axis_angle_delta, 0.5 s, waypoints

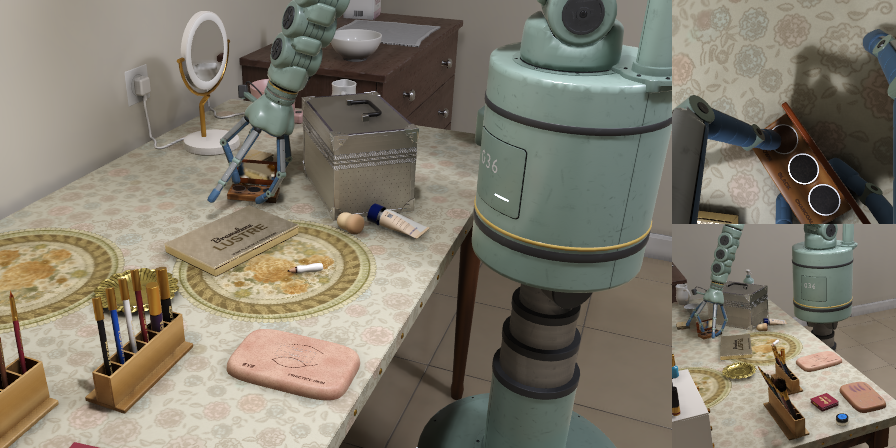R 457 -401 27, 35 -18 -92, -82 42 -39, 61, tips 0 -14 184, 103 -33 189, 27 37 191, -29 40 191, -119 -39 182. Camera 782 927 623, -33 -83 -45, -93 36 1

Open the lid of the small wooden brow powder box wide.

position: -0.6 2.5 0.0; rotation: -0.05 -0.13 0.99 3.4; gripper: 5.1; thumb: 0.0 -1.3 0.4; index: -0.7 0.2 0.3; middle: -0.7 -1.0 -0.2; ring: 0.8 -1.0 -0.2; little: 0.4 0.1 0.3
